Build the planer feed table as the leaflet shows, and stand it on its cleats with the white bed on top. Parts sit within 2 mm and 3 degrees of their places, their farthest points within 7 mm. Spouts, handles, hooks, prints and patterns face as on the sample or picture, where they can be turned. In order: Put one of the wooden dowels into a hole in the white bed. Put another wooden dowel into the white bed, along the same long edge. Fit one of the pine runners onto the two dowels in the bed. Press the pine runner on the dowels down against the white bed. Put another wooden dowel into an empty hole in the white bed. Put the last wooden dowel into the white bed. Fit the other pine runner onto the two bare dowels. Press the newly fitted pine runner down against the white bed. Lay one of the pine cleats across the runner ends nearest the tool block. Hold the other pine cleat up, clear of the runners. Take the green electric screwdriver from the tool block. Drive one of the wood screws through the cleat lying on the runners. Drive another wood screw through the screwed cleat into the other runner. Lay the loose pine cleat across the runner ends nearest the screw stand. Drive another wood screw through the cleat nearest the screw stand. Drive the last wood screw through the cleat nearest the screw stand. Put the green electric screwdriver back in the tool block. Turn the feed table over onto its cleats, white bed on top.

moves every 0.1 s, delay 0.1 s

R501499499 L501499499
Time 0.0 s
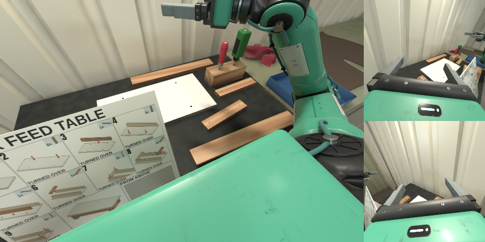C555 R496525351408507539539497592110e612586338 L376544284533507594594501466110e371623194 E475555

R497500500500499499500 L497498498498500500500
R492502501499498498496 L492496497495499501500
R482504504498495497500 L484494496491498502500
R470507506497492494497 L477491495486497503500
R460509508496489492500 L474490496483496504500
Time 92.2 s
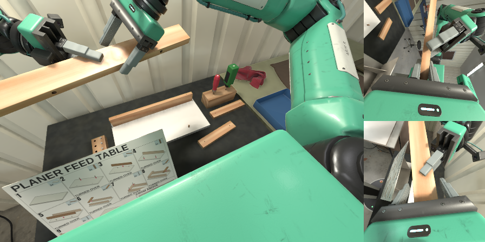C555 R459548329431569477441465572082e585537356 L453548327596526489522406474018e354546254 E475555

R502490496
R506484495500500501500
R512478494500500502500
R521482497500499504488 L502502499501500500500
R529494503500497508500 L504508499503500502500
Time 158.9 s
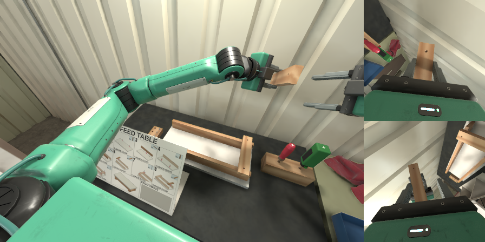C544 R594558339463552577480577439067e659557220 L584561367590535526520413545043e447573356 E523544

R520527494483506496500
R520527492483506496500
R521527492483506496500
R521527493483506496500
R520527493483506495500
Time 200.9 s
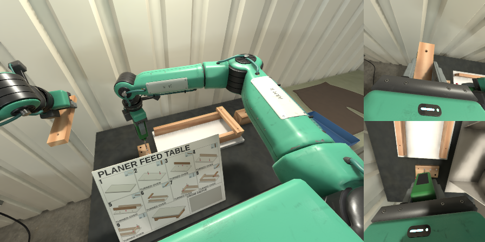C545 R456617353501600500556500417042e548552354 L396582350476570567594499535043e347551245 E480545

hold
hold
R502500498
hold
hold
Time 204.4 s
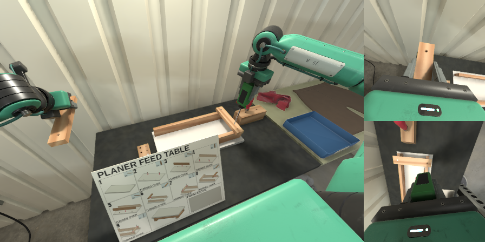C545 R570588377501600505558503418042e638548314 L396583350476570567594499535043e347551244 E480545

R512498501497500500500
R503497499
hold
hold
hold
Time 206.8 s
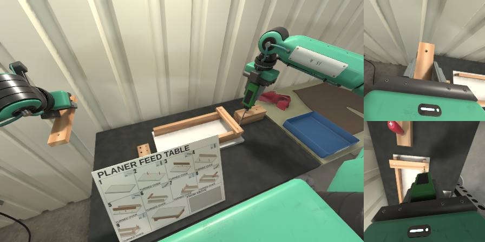C545 R574590378501600500558500418042e639549312 L396583350476570567594499535043e347551245 E480545

R500508499
R500504498
hold
hold
hold
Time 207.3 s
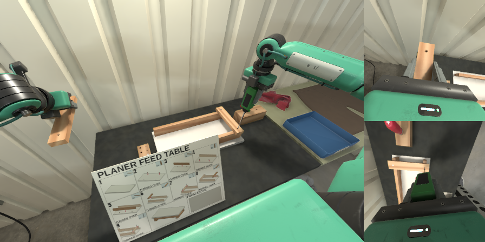C545 R575594378501600501558500418042e639550312 L396583350476570567594499535043e347551245 E480545

R499499499
R499501499
R499502499
R500503498
R500504498
R500504498
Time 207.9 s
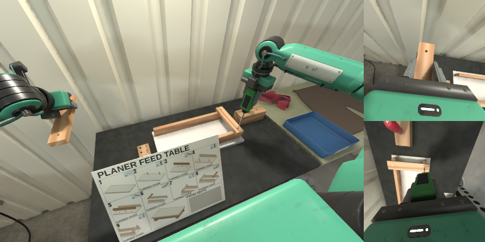C545 R575596378501600500558500418042e640551312 L396583350476570567594499535043e347551245 E480545

R499503499
R499503499501500500500
R500503498
R500503498
R500503499
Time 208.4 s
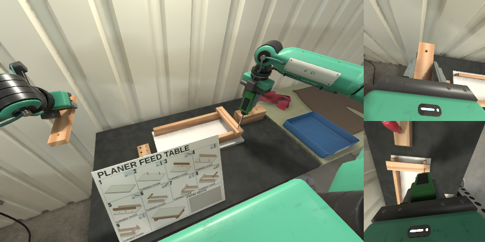C545 R575600378501600501558501418042e640551311 L396583350476570567594499535043e347551245 E480545

R500498499
hold
hold
hold
R499498498
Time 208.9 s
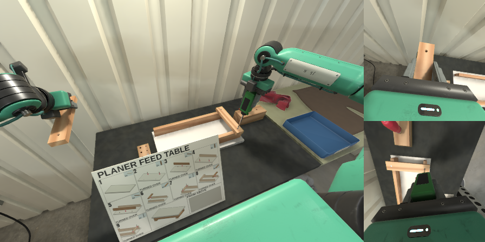C545 R575600379501600501558500418042e640552311 L396583350476571567594499535043e347551245 E480545

hold
hold
R500500499
R500502499
R500505499
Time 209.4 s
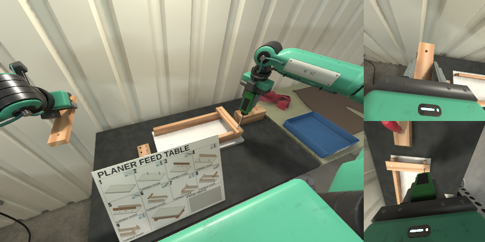C545 R575600379501600501558500418042e640552311 L396583350476570567594499535043e347551245 E480545

R500507499
R500508499
R500509499
hold
hold
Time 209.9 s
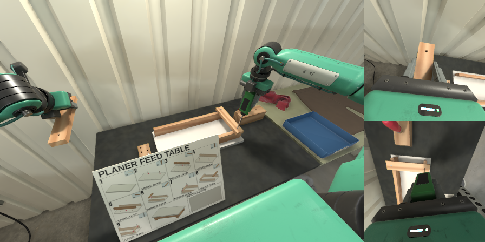C545 R574600379501600501558501419042e640552312 L396583350476570567594499535043e347552246 E480545

R502510499
hold
hold
hold
hold
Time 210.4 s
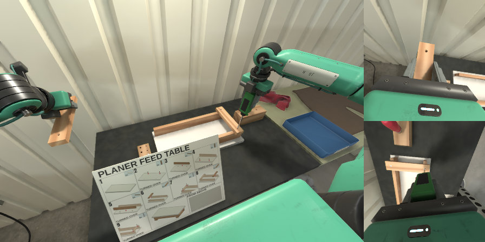C545 R575601379501600501558500419042e640552312 L395583350476570567594499535043e347552245 E480545

hold
hold
hold
R500508500
R500510500
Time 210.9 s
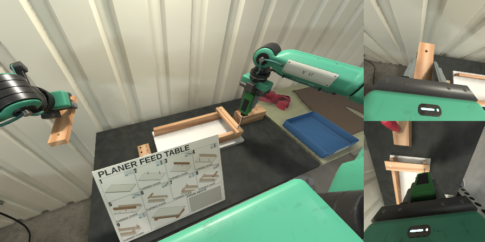C545 R575601379501600501558500419042e640552312 L395583350476570567594499535043e347552245 E480545

R501511501
R501512501
R501513501
hold
R501513501
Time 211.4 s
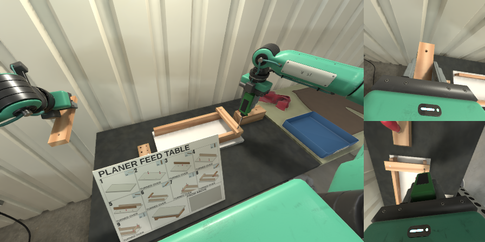C545 R575602380502600500558499419042e640552313 L395583350476570567594499535043e347552246 E480545

hold
R501513500
R501513500
R501513500
hold
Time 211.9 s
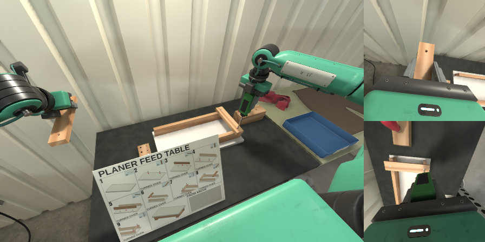C545 R575602380502600500559499419042e640552314 L395583351476570567594499535043e347552246 E480545

R501513501
R501513501
R501513500
R501513500
hold
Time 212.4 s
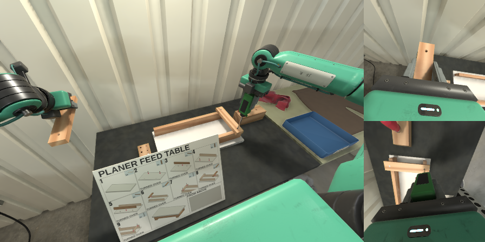C545 R575603380502600500559499419042e639552314 L395583351476570567594499535043e347552246 E480545

R501513500
R501513500
R501513501
R501513501
R501513500
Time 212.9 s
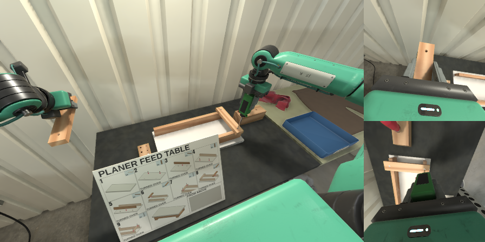C545 R575603380502600500559499419042e639552314 L395583351476570567594499535043e347552246 E480545

R501514500
hold
hold
hold
R501513501
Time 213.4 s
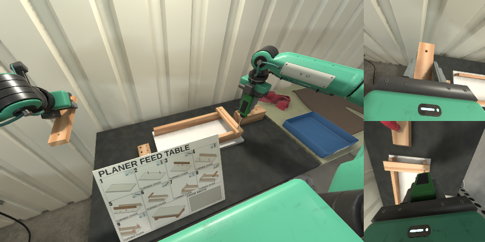C545 R575603380502600500559499419042e640552314 L395583351476570567594499535043e347552246 E480545

R501513501
R501514500
hold
hold
hold
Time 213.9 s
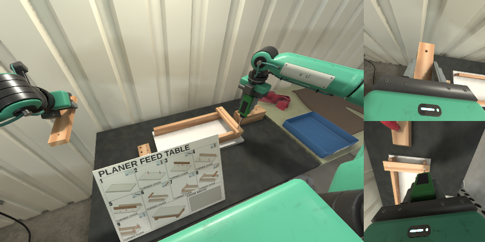C545 R575604380502600500559499419042e640552314 L395583351476570567594499535043e347552246 E480545

hold
R501514501
hold
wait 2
R502508500 L507503503499500499500
R501500500 L514508505497501497500
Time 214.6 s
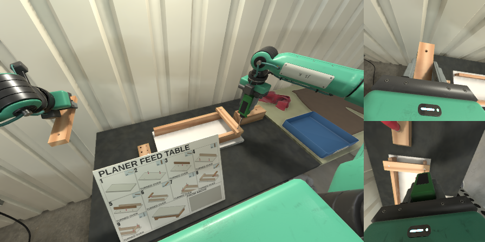C544 R575604380502600500560499420042e639552314 L396583351476570567594499535043e347552246 E480545

R500488501500501501500 L524514509494502493500
R495476501501499501500 L533519511492501490500
R485475502502492501500 L540523512491500489500
R476484504501486500500 L544524512490499488500e521506539
R470493507500484500500 L546524514490497488500
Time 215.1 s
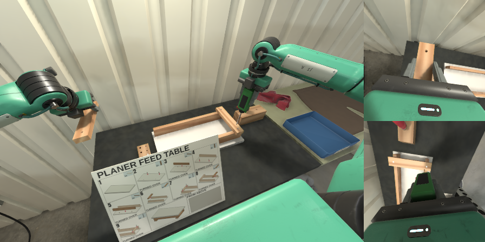C545 R570596380500600501565500424042e638551314 L412593356489582557593489535043e352554257 E480545

R467498508500482500500 L547524515490495489500
R466499508500481500500 L547524515492492491500
R467499507500482500500e478492522 L546522514495491495500
R467498506501482501500 L545522513499493499500
R467498506501482501500 L543524512501495502500
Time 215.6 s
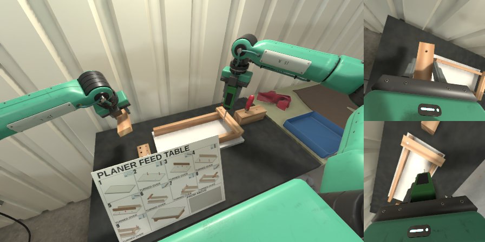C545 R553596384500600500587500450042e627548325 L438606365496590543585481548043e368560279 E480545

R467499507500482500500 L542526513504497505500e539510532
R467499508500482500500 L541527514506500507500e541508530
R466498508501481500500 L541529513507503509500
R467498507501481500500 L540529512507504510500
R467499507500482500500 L539528513508506511500
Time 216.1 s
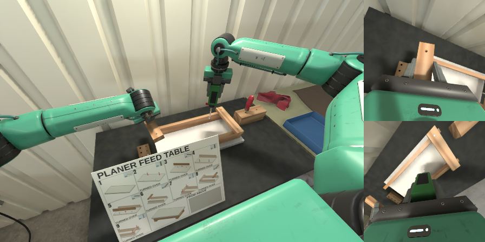C545 R535597389500600501599500483042e614546335 L461622373484585550587488548043e389565295 E480545

R467499507500482501500 L538528513508507511500
R467498507501482501500 L534526511508507510500
R467498507501482500500 L528521508507507508500
R468498506500482500500 L517513504504505505500
R470499506500484500500 L508506502502503503500
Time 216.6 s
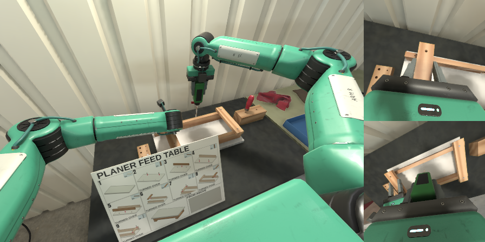C545 R517597394499600501598501518042e599545344 L479636380476574563593499537043e410573304 E480545

R478498504501488500500e480498507 L502502500
R488498501501493500500e488499504
R495497499e494501502
Re495501502
hold
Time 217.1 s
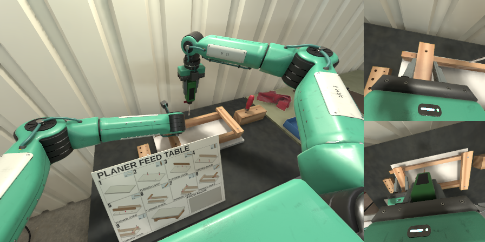C545 R509597396499600501595501533042e590544347 L481637380476573564594500535043e413573305 E480545

hold
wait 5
L499499498
L497499498
hold
hold
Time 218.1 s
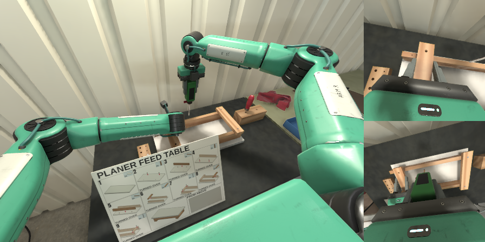C545 R509597396499600501595501532042e590544347 L480637380476573564594500535043e413573305 E480545

hold
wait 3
L495500496e498498500
L489502494
L483504492
L480506491499499500500
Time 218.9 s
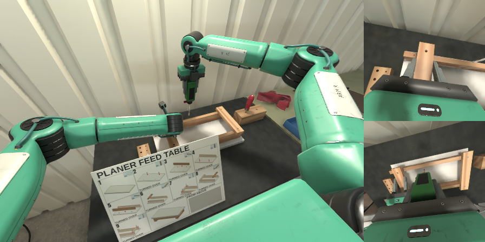C545 R509597396499600501595501532042e590544347 L478638379476573564594500535043e411573304 E480545

L483508493
L489509495
L495508497
L498505498
L499502498
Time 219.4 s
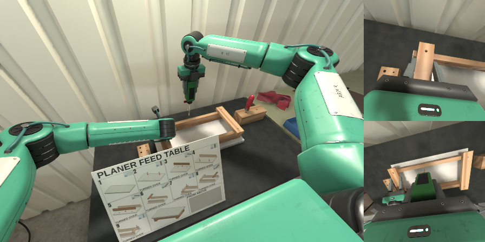C545 R509597396499600501595501532042e591544347 L471643377475573564593500536043e405575302 E480545

hold
hold
hold
L500499499500500499500
L500500499
L500501498
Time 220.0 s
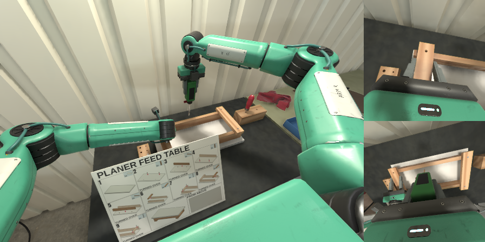C545 R509597396499600501595501532042e590544347 L471644377476573563593500536043e405575302 E480545

L500501498
hold
L499500499
hold
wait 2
L499500499500500500506
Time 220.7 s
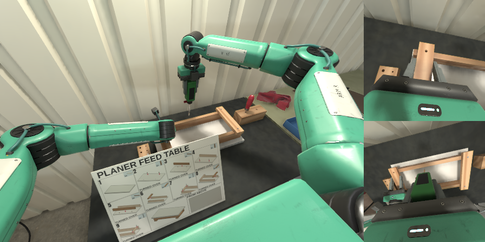C545 R509597396499600501595501532042e590544348 L471644377476574563593499536043e405576302 E480545

hold
L499500499500500500510
hold
hold
hold
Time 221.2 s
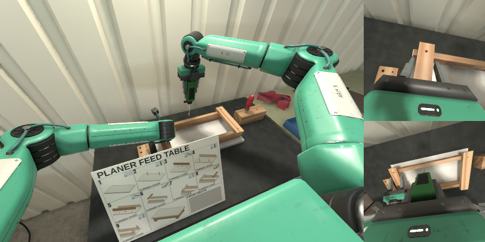C545 R509597396499600501595501532042e590544347 L471645377476574563593500536053e405576302 E480545

hold
hold
hold
L500499498500500500495
hold
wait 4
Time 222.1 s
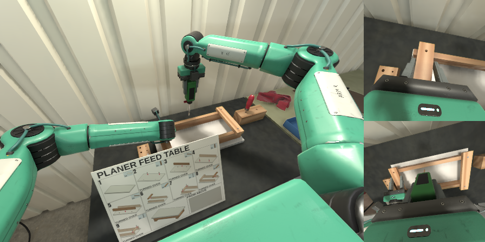C545 R509597396499600501595501532042e590544347 L471645377476574563593500536048e405576302 E480545

hold
L499499499500500500512
hold
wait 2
R497497496500501500500 L500496498
R493495493500503500500 L500490498
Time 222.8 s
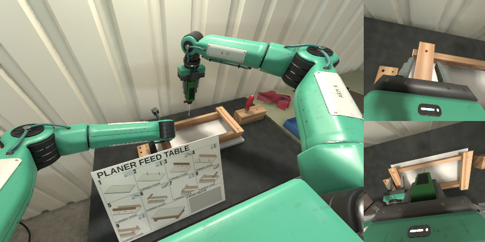C545 R509597396499600501595501532042e590544347 L471645377476574563593500536060e405576302 E480545

R486491486499508499500 L497482498
R478488478499513499500 L494472497e491483499
R472487473499516499500 L485469493e484481496
R470488471499517499500 L474470489501500500500e473482490
R468489470498518499500 L464474486e466484485
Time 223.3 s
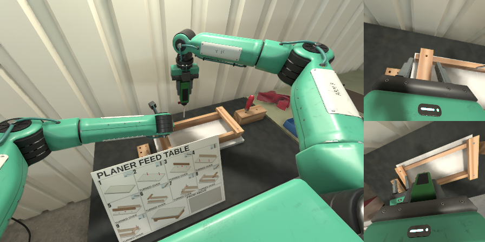C545 R501593388500600499599500515042e585542348 L468634376476574563593500536060e400570301 E480545

R468490471498518499500 L458476484e463484481
R468493472499518499500 L457478483501500501500e462483478
R468495472500519500500e475493503 L457479483
R469497472499518500500 L457479483
R469498472500518500500 L456477484501500500500
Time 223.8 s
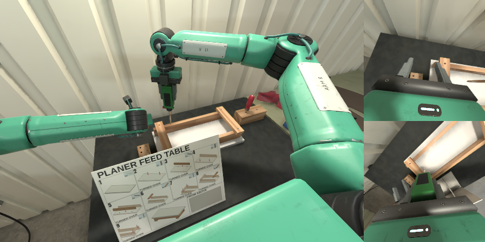C545 R484590373501600497598499480042e574537350 L447621368476572565594500535060e381560290 E480545

R470502473500518500500 L457479483
R471505473500519500500 L457479483e468487466
R472508473500518500500 L457478484e471486465
R473510474501518500500 L458478484501500501500e471489462
R475513475501518500500 L458479484e474491461
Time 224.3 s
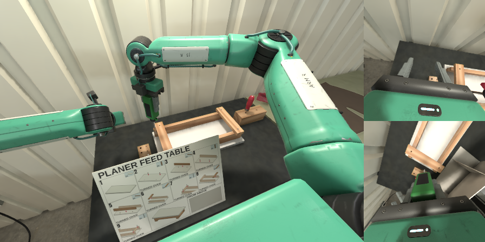C545 R468593358500600497586498448042e561536352 L423610359476572565594499535060e362553271 E480545

R477516475502518500500 L458478484e477490460
R480518476502518500500 L462480485e481492463
R482517478502516500500 L469482488501500501500
R487514483501513500500 L478487491
R493509490500508500500 L488493494
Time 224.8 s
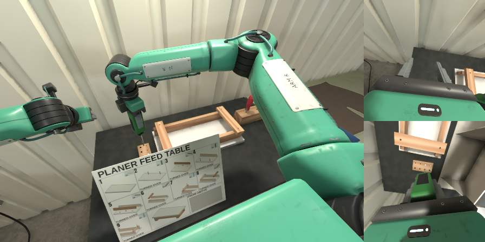C545 R456602346500600500564500423042e549536351 L402599352475570567594500535060e350547250 E480545

R498503495500504500500 L495496497
R501500498
hold
R502498499
hold
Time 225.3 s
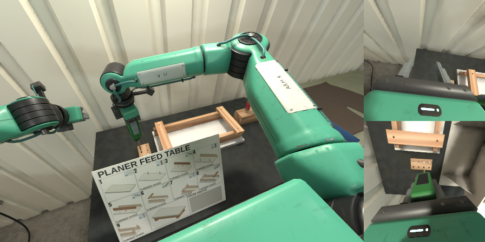C545 R453605343500600500557500418042e545537351 L398597350475570567594500535060e348547246 E480545

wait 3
R502498500 L502499500
R503498500 L503499500
hold
hold
R502498499
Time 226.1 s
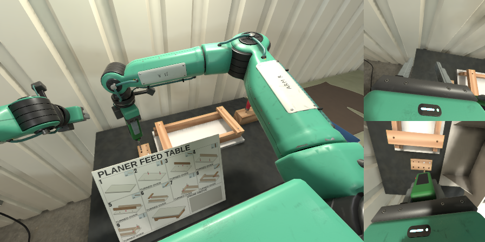C545 R454605343500600500558500418042e546537351 L398597350475570567594500535060e349547247 E480545

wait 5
R504501501
R507504503
R511507505500500499500
R513509505 L502498500
R510510504
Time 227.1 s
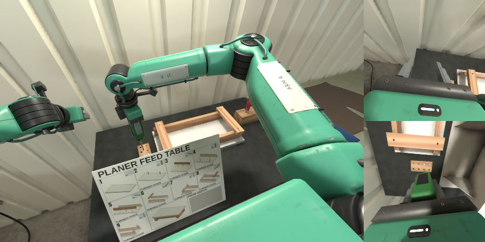C545 R456607345501600500558500418042e548538352 L398597350475570567594500535060e349547247 E480545

R506510502501500500500
R503511500
R502511499e498504501
R501508499
R501504499
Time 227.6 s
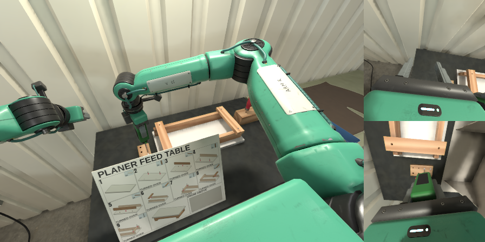C545 R459614346501600501558500418042e550542353 L398597350475570567594500535060e349547247 E480545

R502501499
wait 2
R501498499
L501499499
R501500499
R501501499
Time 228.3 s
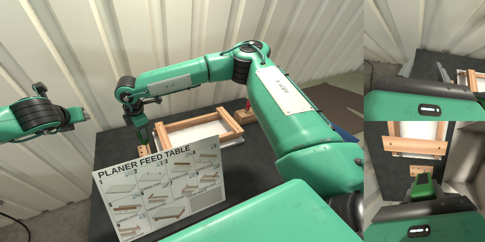C545 R459616346501600501558500418042e549542353 L398598350475570567594500535060e349548247 E480545

R501501499
R501501499
R501501499
R502502499
hold
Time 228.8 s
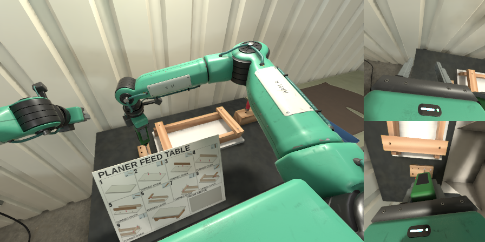C545 R458617346501600501558500418042e549543353 L398598350475570567594500535060e349548247 E480545

hold
R501501500
hold
hold
hold
